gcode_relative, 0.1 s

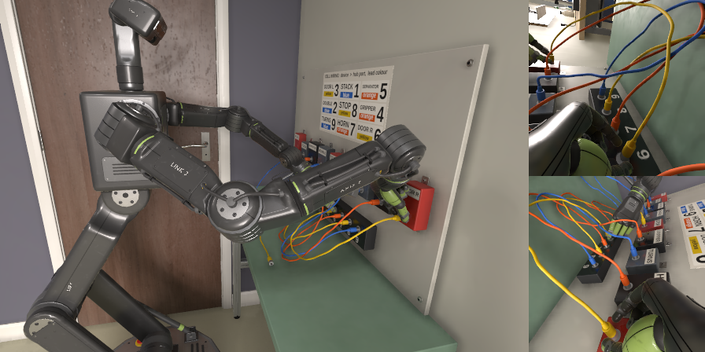R 622 -374 232, 55 -5 -83, 9 100 -1, 12, tips 15 28 124, 15 66 125, 6 43 74, -10 40 66, -21 38 63. L 627 -45 110, 67 -3 -74, 4 100 0, 12, tips 15 -28 125, 15 -66 125, 6 -44 74, -10 -40 66, -22 -39 59. Base. Camera 176 -890 497, 23 93 -29, 97 -24 2

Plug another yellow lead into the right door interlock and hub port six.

T1 G91 G1 X0.0 Y0.0 Z0.0 A0.0 B0.0 C0.0 S11.3
T1 M100 (little) 0.6 -1.1 0.2
T2 G91 G1 X-2.6 Y1.0 Z-1.7 A-0.2 B-0.3 C0.9 S12.5
